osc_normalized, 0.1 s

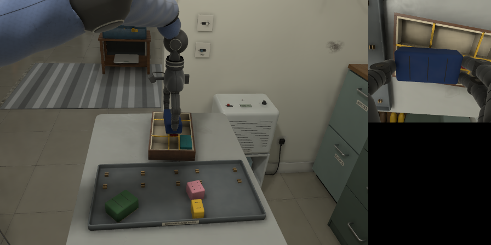R 851 64 133, 0 0 -100, 17 99 0, 105, tips 0 -67 177, 15 61 178, -15 61 178. Base. Camera 574 -820 677, 29 80 -53, 95 -31 6

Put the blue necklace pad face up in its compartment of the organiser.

[-0.038, 0.110, -0.028, 0.008, 0.005, -0.050, -0.18, 0.000, 0.000, 0.000, 0.000, 0.000, 0.000, 0.000, 0.000, 0.000, 0.000, 0.000, 0.000]
